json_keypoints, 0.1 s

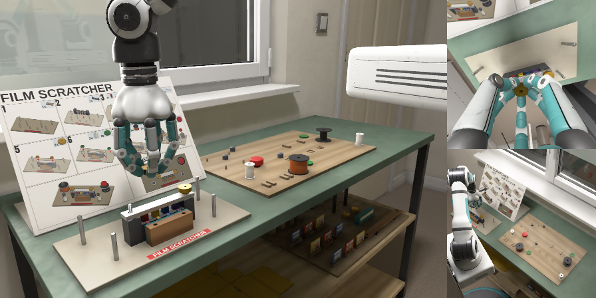R 303 530 896, 0 0 -100, -79 -61 0, 20, tips 0 -19 147, 18 -6 147, 11 14 147, -11 14 147, -18 -6 146. Base. Camera -280 626 1103, 88 -37 -29, -39 -92 -2
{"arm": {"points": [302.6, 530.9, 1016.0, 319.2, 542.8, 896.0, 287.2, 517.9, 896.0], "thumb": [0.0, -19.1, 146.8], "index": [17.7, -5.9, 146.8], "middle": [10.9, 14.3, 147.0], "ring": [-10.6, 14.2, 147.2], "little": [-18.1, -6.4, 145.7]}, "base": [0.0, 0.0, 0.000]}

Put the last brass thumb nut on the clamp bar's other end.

{"arm": {"points": [279.1, 562.7, 1006.3, 288.0, 572.0, 886.3, 271.5, 552.2, 886.3], "thumb": [0.0, -6.4, 140.0], "index": [1.8, 0.9, 137.8], "middle": [2.7, -0.6, 138.1], "ring": [-0.3, 0.8, 137.9], "little": [-5.2, -3.9, 138.7]}, "base": [-0.1, -0.2, 0.000]}
